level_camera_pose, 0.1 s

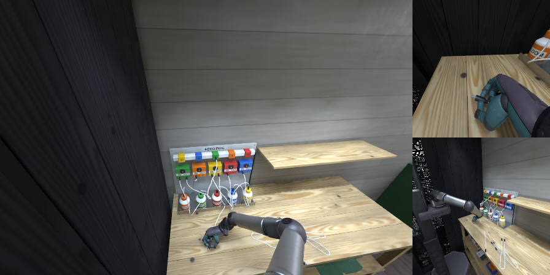R 18 997 427, -18 85 -50, -94 0 34, 0, tips 18 35 106, 18 57 108, 6 44 67, -10 40 60, -21 39 54. Base. Camera 1008, 0 47 88, 100 0 0
R505749357482585450406500534000t500500500i500500500m500500500r500500500l500500500 B500500500

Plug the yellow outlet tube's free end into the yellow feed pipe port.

R505742359482585450406500534000t502519487i505480486m500500498r500501498l500501498
